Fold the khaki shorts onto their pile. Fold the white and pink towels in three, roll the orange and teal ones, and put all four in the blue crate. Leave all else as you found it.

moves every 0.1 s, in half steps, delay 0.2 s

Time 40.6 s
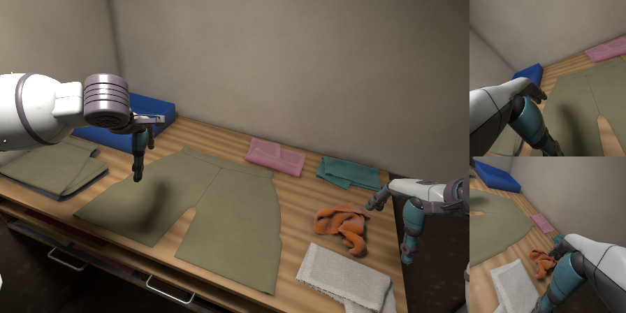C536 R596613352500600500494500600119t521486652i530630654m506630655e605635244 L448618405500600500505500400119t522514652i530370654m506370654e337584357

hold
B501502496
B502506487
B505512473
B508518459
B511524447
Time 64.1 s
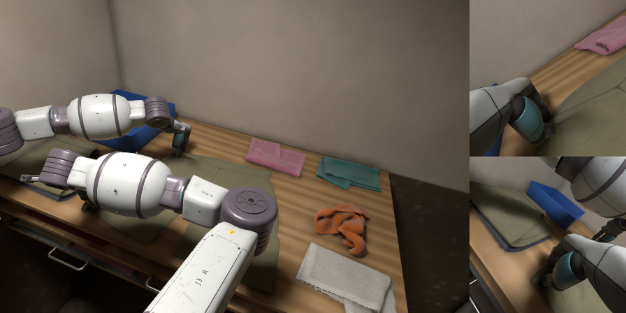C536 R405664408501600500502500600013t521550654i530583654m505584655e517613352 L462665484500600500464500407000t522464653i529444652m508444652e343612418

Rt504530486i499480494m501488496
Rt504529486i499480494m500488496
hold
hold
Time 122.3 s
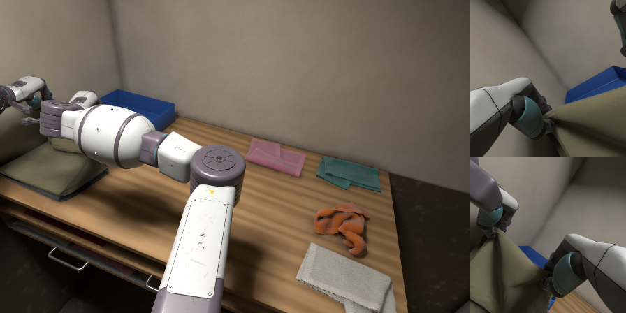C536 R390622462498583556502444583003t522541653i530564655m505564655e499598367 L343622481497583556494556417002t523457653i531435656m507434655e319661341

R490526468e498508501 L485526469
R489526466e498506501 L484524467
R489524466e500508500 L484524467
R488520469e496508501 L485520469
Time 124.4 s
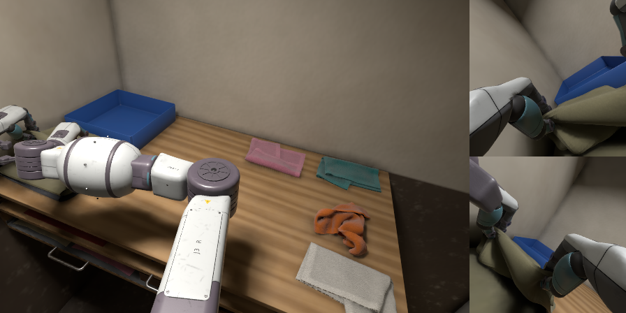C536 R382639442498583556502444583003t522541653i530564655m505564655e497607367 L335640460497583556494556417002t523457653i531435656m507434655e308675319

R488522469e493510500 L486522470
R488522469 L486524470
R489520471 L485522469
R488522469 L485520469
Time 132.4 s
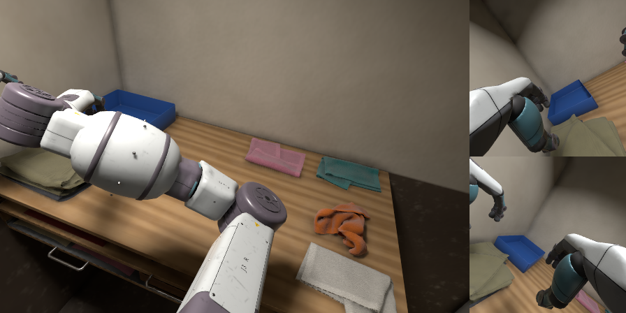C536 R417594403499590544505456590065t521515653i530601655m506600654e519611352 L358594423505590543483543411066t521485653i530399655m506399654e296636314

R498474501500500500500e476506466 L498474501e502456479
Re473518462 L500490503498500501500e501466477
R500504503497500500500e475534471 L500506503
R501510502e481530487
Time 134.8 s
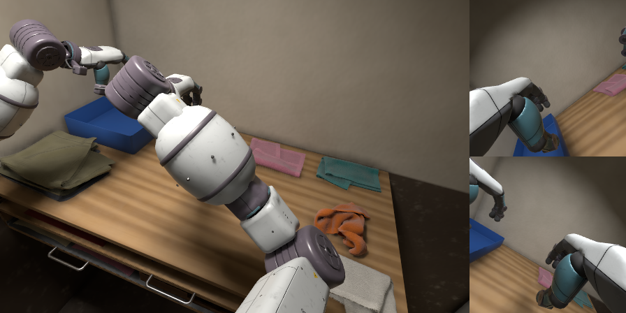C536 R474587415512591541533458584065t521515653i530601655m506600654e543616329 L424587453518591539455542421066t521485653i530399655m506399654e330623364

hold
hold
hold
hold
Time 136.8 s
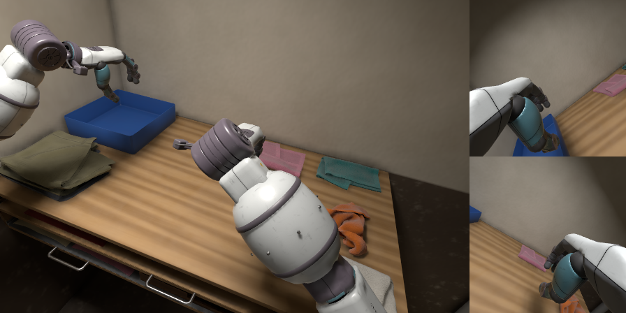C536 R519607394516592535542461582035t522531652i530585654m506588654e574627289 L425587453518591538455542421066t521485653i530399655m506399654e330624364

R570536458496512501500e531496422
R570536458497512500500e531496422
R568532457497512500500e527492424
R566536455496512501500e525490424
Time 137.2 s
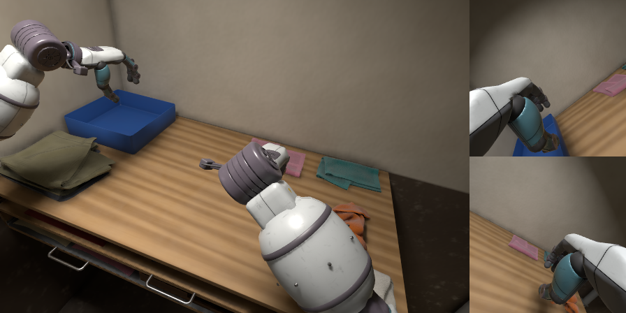C536 R534615385518593531548464580040t521528653i530588655m506588655e582627272 L425587453518591538455542421066t521485653i530399655m506399654e330624364

R566532455497514502500e523486425
R567534453497516502500e520484427
R569534449495520503500e518484431
R568530444495524503500e517480437
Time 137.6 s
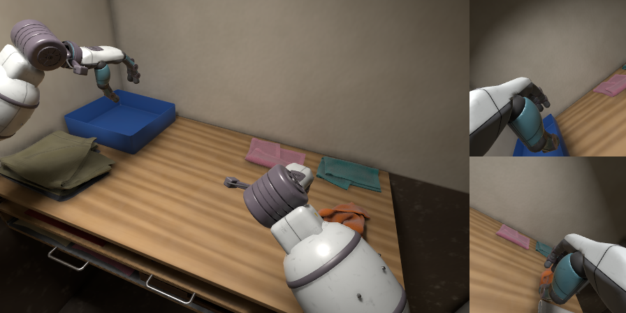C536 R548622376520594528555466576040t521528653i530588655m506588655e588625255 L425587453518591539455542421066t521485653i530399655m506399654e330623364

R565530439493528505500e513480442
R563530436492530506500
R563528433492534506500
R562532432493536507500
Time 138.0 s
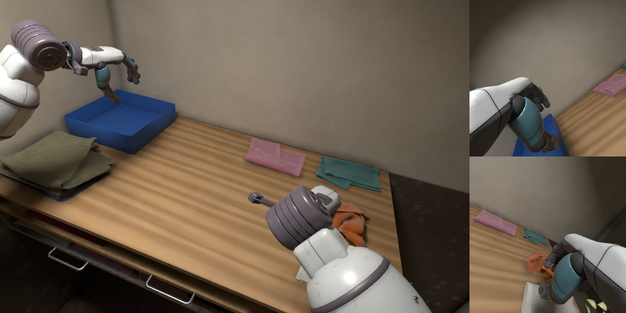C536 R561628366521595523566469568040t521528653i530588655m506588655e591621241 L425587453518591538455542421066t521485653i530399655m506399654e330624364

R559532434493538507500
R556532434491538509500e505486465
R550532435493538510500e504486468
R546532440493538510500e501490470
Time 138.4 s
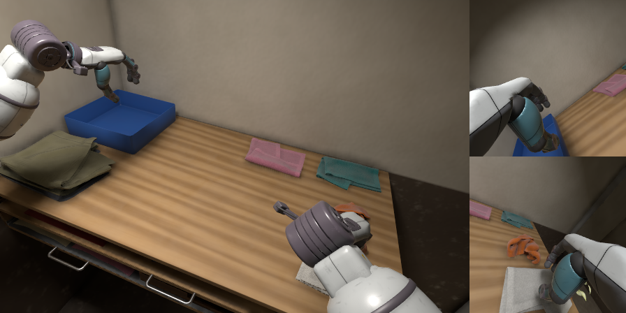C536 R576636350519597512584477548040t521528653i530588655m506588655e592618230 L425587453518591538455542421066t521485653i530399655m506399654e330624364

R540534445495536511500
R536538450495536511500
R531544454496534512500
R527544462496530512500
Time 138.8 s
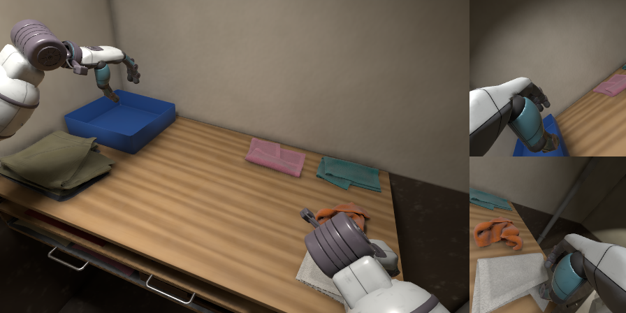C536 R585642337513599505596486525040t521528653i530588655m506588655e593615222 L425587453518590539455542421066t521485653i530399655m506399654e330623364

R520542469498526511500
R514538475498524511500
R509528481499518508500
R505518489499510506500
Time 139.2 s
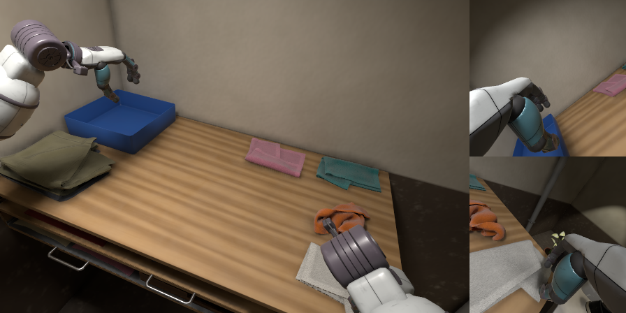C536 R591652329504600501600496503040t521528653i530588655m506588655e591618217 L425587453518591538455542421066t521485653i530399655m506399654e330623364

hold
hold
hold
R500504500
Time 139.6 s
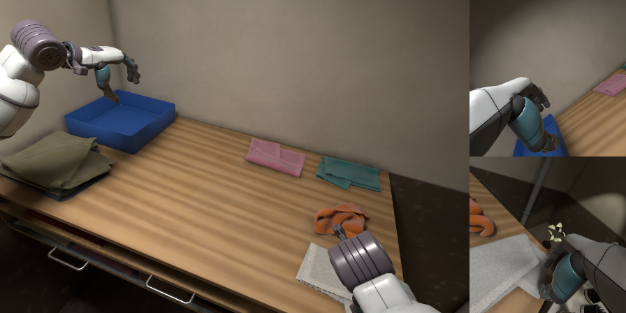C536 R592656326500600500600500495040t521528653i530588655m506588655e590620216 L425587453518591538455542421066t521485653i530399655m506399654e330623364

R500508500
R500514500
R502518499
R500526497
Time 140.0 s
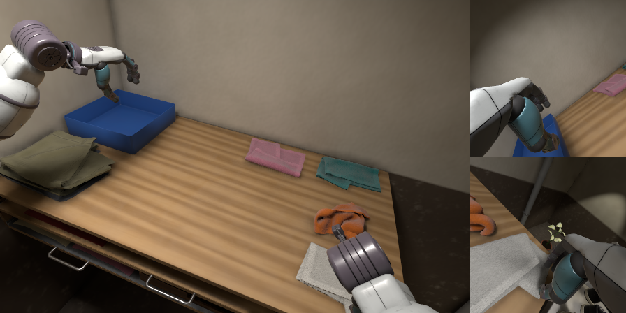C536 R592657326500600500600500495040t521528653i530588655m506588655e589620216 L425587453518591538455542421066t521485653i530399655m506399654e330623364

R500528497e498504497
R500526497e498502497
R502522499e497502500
R500514500500502500500e497504500
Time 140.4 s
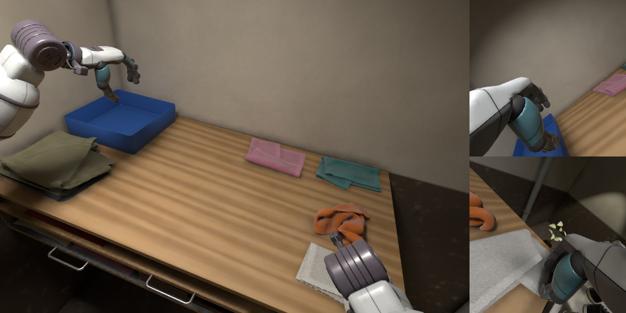C536 R592662326500600500600500495040t521528653i530588655m506588655e589621215 L425587453518591539455542421066t521485653i530399655m506399654e330624364

R499514498
hold
hold
R499510498499500498500t500501500i500499500m500498499
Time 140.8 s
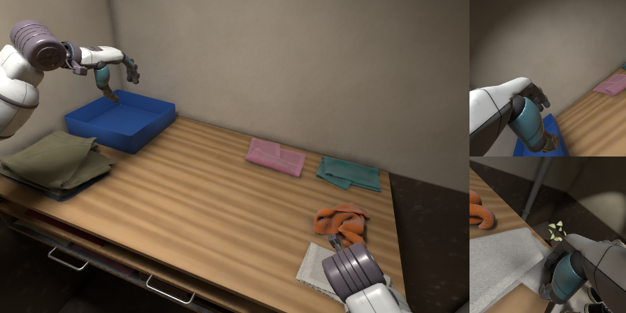C536 R592664326501600501600499494039t521528653i530587654m506588655e588621215 L424587453518591539455542421066t521485653i530399655m506399654e330624364

R499506498498500497500t500504500i500496500m500495500
hold
Rt500504500i500496500m500496500
Rt500504500i500495500m500495500
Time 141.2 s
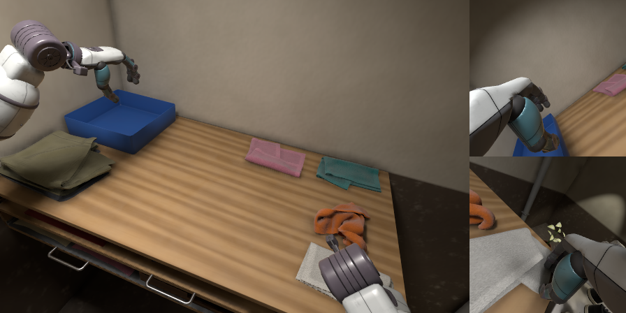C536 R592664326503600500600497494036t521529653i530586654m506585654e588622215 L424587453518591538455542421066t521485653i530399655m506399654e330624364

Rt500504500m500495500
Rt500504500i500495500m500495500
Rt500504500i500495500m500495500
Rt500504500i500495500m500495500
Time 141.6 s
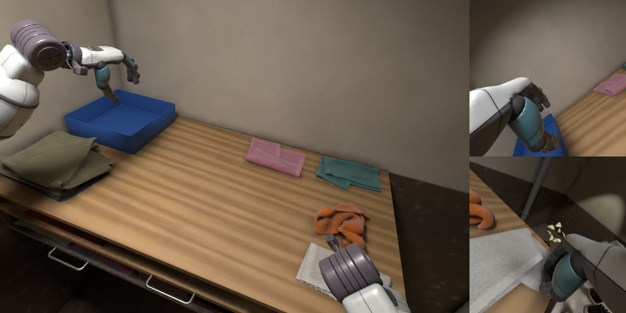C536 R592664325503600500600497494027t521533653i530582655m506580655e588622215 L425587453518591539455542421066t521485653i530399655m506399654e330624364

Rt500504500i500494500m500495500
Rt500504500i500494500m500495500
Rt500504500i500493500m500495500
Rt500504500i500493499m500495500
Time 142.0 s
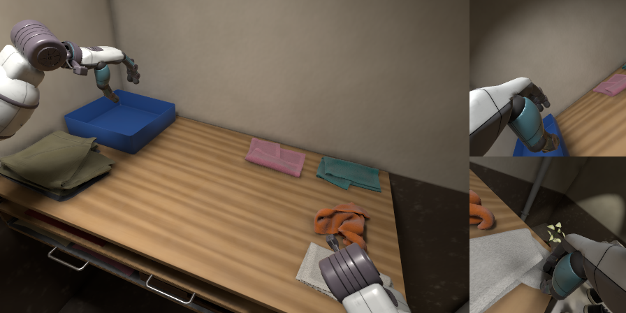C536 R592664325503600500600497494018t521538653i530578655m506574655e588622215 L425587453518591539455542421066t521485653i530399655m506399654e330624364

Rt500504500i500498499m500494500
Rt500505500m500494499
Rt500506500m500494499
Rt500506500m500493499
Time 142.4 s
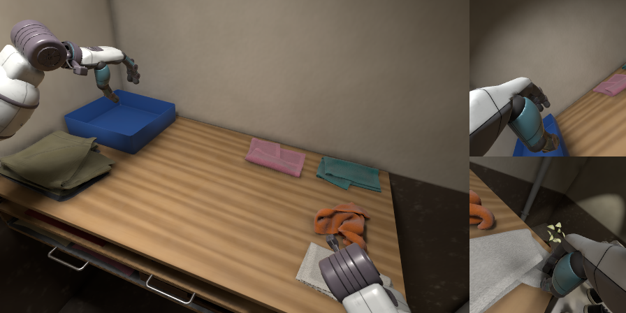C536 R592664325503600500600497494010t522540654i530573655m506569655e588622215 L425587453518591538455542421066t521485653i530399655m506399654e330624364

Rt500509497i500496499m500495498
Rt502522492i500486496m501490495
Rt503534485i499478492m501486492
Rt503532486i499479492m501487494
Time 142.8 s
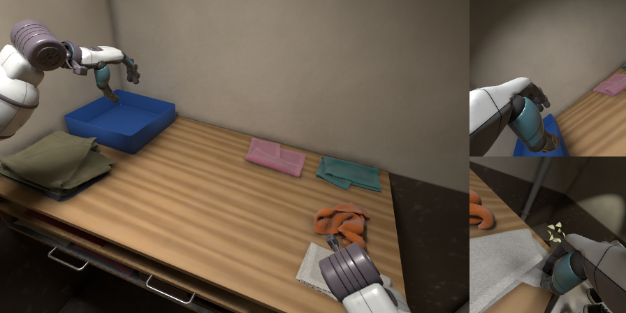C536 R592664325503600500600497494005t523545653i530573654m505567656e588622215 L424587453518591539455542421066t521485653i530399655m506399654e330624364

Rm501488494
Ri500481492
Rt504532486m502488494
Ri500480492
Ri500480491
hold
R500500500500498500500i500479491m502487493
R498492501t503532485
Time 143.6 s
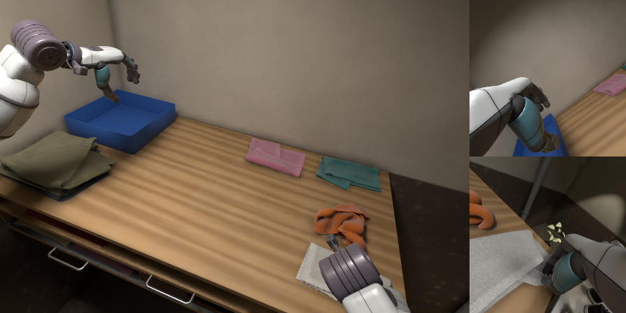C536 R592664326503600500600497494000t522548652i529569654m505564655e588622215 L425587453518591539455542421066t521485653i530399655m506399654e330624364

R498480501499498498500
R498464504499496496500
R495452506498492494500
R493448507500488493500
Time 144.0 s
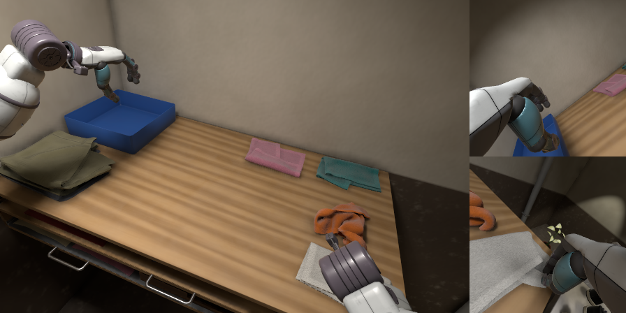C536 R592661326504600500600496495000t523548653i528569654m508564655e589621215 L425587453518591539455542421066t521485653i530399655m506399654e330624364

R490448510501486492500
R488448514502484489500
R484450519501482487500e513480515
R481452521501480487500e512480516
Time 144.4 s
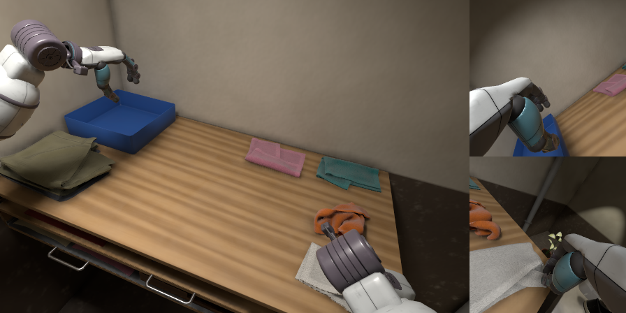C536 R591651327509600501600491503000t523548652i528569654m508564655e591617217 L425587453518591539455542421066t521485653i530399655m506399654e330623364

R481456521501480487500e510484515
R482464520502482486500e506488513
R486476515502486489500
R493484510501490494500
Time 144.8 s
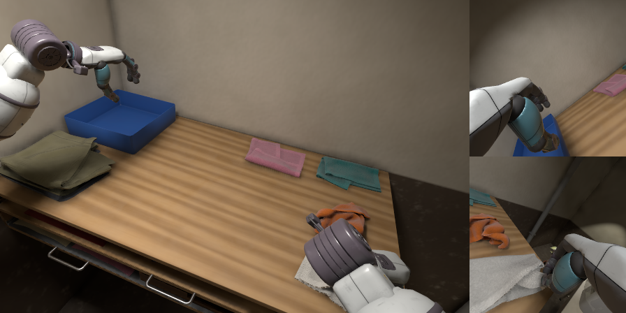C536 R587640332520598503596480518000t524549652i528569654m508564655e593614220 L425587453518591539455542421066t521485653i530399655m506399654e330623364

R496494505
hold
R500500500
hold
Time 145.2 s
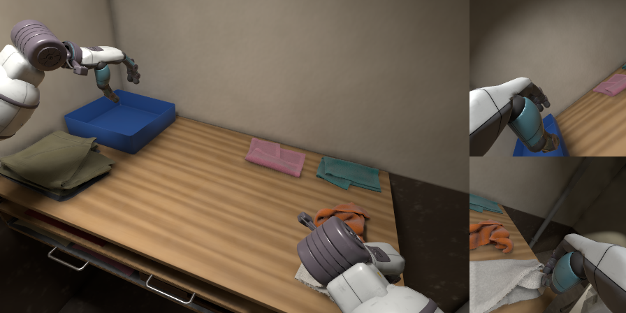C536 R585637334523597505594476523000t524549652i528569654m508564655e594613221 L425587453518591539455542421066t521485653i530399655m506399654e330624364

R500498500502500499500 Lt500502500i500498500m500498500
R498492501500498497500
R495482503502494496500 L502502499499500498500i500498500
R491466509503488493500 L502504499498502497500
R489450513503484490500 L503506498497502495500
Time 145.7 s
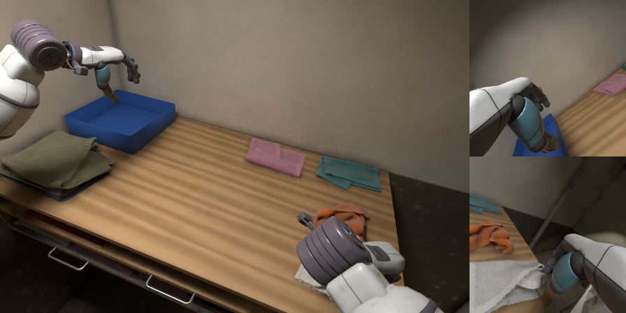C536 R585637334524597506594475523000t524549652i528569654m508564655e594612221 L425587453518591539455542421068t521486653i530398655m506398654e330624364

R486434518505480489500 L503506498495502493500
R481428521505478489500 L505508497495502493500
R476426522505478489500e512474514 L507510495495502493500
R475426523506478488500 L508510494494502492500
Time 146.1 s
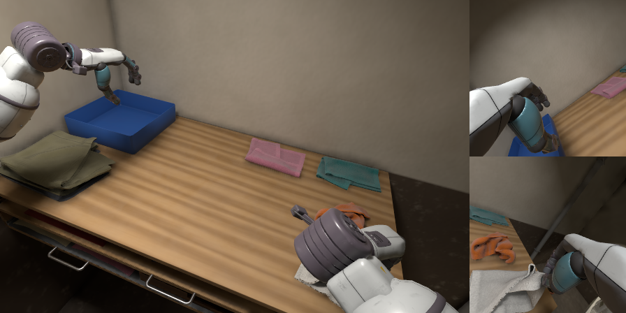C536 R583626337529595511589469533000t524549652i528569654m508564655e596609222 L425588453521591536456542421069t521487653i530397655m506397654e330625363

R476428525506478488500 L508510494494502492500
R476430525506478491500 L507510493494502492500
R475432527506480491500 L507510493494502492500
R472432527507480493500 L509510491496504491500
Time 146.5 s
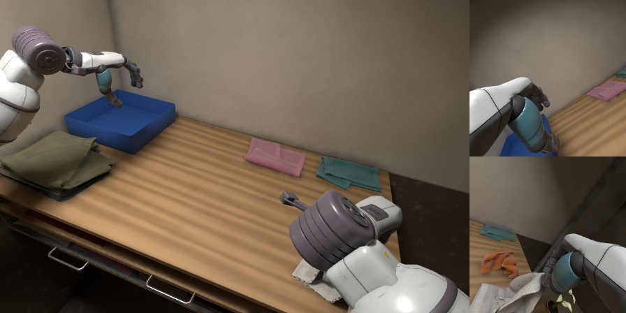C536 R578609342535591520579459546000t524549652i527570654m508564655e598605225 L427590451527591532457541420069t521487653i530397655m506397654e331627362

R471434528505480494500 L510512493493504490500
R471434528505480494500e506490533 L510510493493502490500
R469434529505482494500e506490540 L509508491493502490500
R468434530507482495500 L512512489495504489500
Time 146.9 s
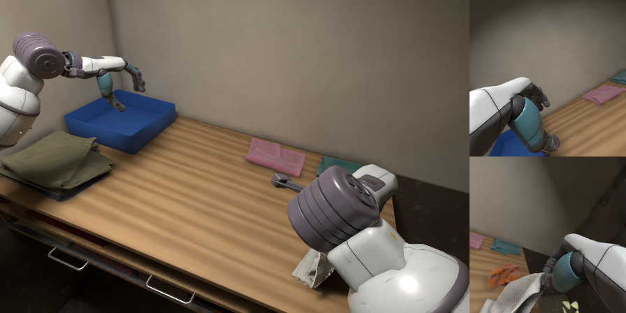C536 R573596347537589528570454554000t525549652i527570654m508564655e599604232 L429592450533590528458541419069t521487653i530397655m506397654e332630360

R464432533507482495500 L512512489495504489500
R463434534507482495500 L514514488492504489500
R461434535507482495500 L512512486492502489500
R458436534505482497500 L514514485492502489500
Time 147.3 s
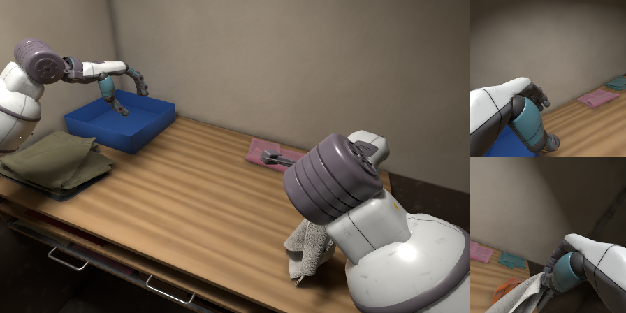C536 R565580355536586537559448562000t525549652i527570654m508563655e599603242 L432595447541588522459540418069t521487653i530397655m506397654e333633358

R457440536505484497500 L516514484492504489500
R456444538505484497500 L514512485492504489500
R457448540505486497500e491486570 L512514486492504489500
R458452542505486497500e489484567 L515514487494504487500
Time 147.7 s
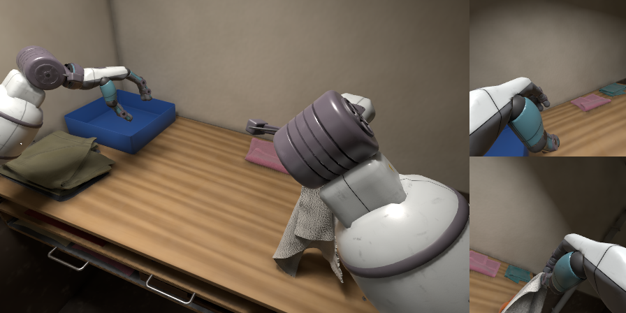C536 R557568361534584543551445566000t525549652i527570654m508563655e598602258 L435597444548586517460539417069t521487653i530397655m506397654e334637356

R457460543505486497500e485490565 L515514487494502487500
R456466546506488498500e482494564 L516516484492502489500
R457470550506488498500e481494563 L514514485492502489500
R458470552506488498500t500531486e476492563 L514512488494504487500
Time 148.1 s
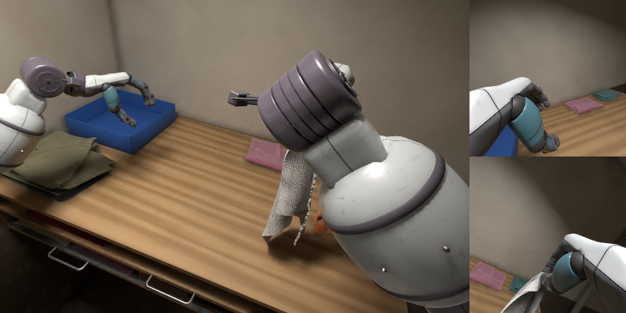C536 R546558372531581549542442570000t526549652i527570654m508563655e595599273 L439600440556582511462537415069t521487653i530397655m506397654e336642353

R459472556504490499500e476492563 L515514487494504487500
R457474560503490498500 L514516485492502489500
R456476563503490498500 L514516485492502489500
R456478563504490499500 L514516485494504487500
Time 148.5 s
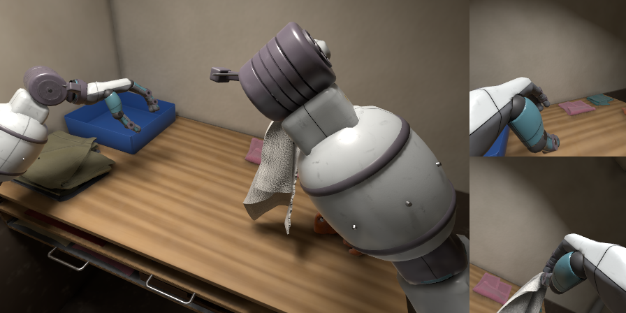C536 R539552381528580554537439571000t526550652i527570654m508563655e590598287 L442602438563578506463536415069t521487653i530397655m506397654e338646350

R456480566506492498500 L517514486494504487500
R455484568506492498500 L515514487494502487500
R460490565504492499500e472492547 L514514485495502489500
R466494556e475492537 L512512486493502490500
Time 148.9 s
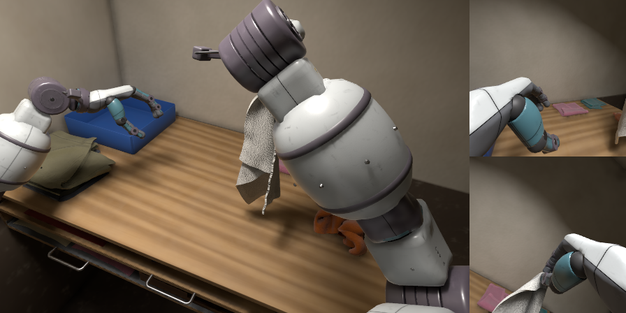C536 R528547397526578557531437571000t526550652i527570655m508563655e583596300 L446605434570571500464535413069t521487653i530397655m506397654e341651346

R479494539503496500500 L510508490495502493500
R486496525 L507504495
R494500509 L502504496499500498500
R498500501 L502500499
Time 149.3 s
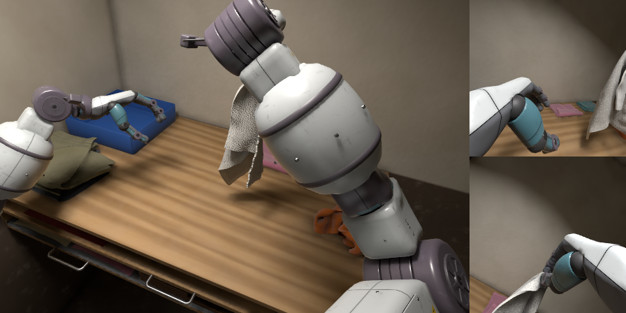C536 R521545408524577559528436572000t526550652i527570655m508563655e577594309 L448607432574567497465534413069t521487653i530397655m506397654e343654342

R500498500502500499500
R500500500 L500500500
hold
hold
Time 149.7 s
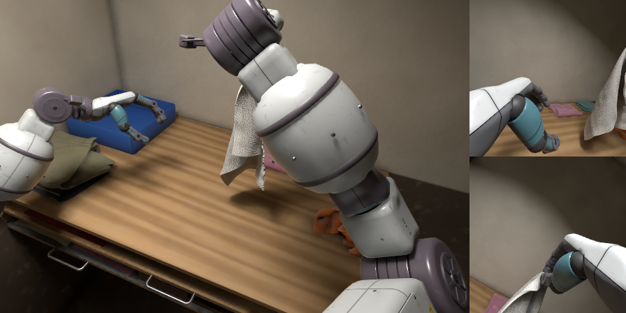C536 R521545408524577560528436572000t526550652i527570655m508563655e576594310 L449608431575567497466534412069t521487653i530397655m506397654e343655342

hold
hold
hold
hold
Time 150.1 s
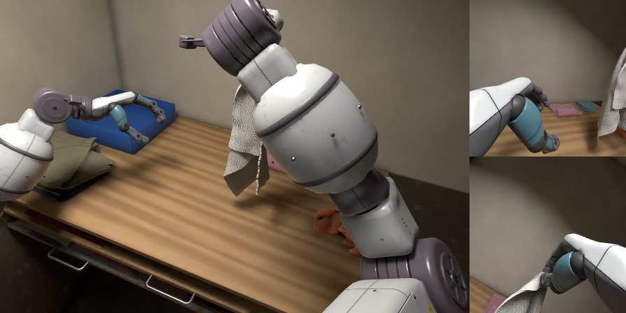C536 R521545408524577560528436571000t526550652i527570655m508563655e576594310 L449608431575567497466534412069t521487653i530397655m506397654e343655342

hold
hold
hold
hold
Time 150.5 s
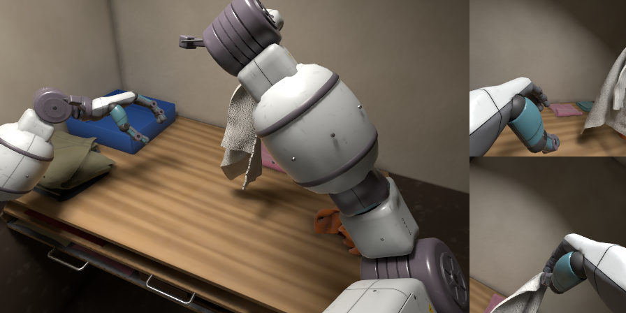C536 R521545408524577560528436571000t526550652i527570655m508563655e576594310 L449608431575567497466534412069t521487653i530397655m506397654e343655342

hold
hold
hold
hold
